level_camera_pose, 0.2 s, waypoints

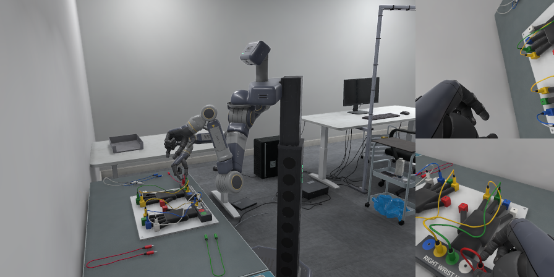R -160 608 1526, 25 86 -45, -87 0 -49, 5, tips 15 33 124, 15 62 125, 6 43 73, -10 40 65, -22 39 57. L -166 377 1199, -40 76 -50, 78 0 -63, 11, tips 15 -28 125, 15 -65 125, 6 -44 74, -10 -41 66, -21 -39 60. Base. Camera 1451, -1 25 97, 100 4 0
R460652632525586455413500451005t500500500i500500500m500500500r500500500l500500500 L458594550460576450578500437011t500500500i500500500m500500500r500500500l500500500 B500500500

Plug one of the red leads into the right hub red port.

R460652631525586455413500451000t500504500i500496500m500501502r500501502l501499502 L458594550460576450578500437012t500501500
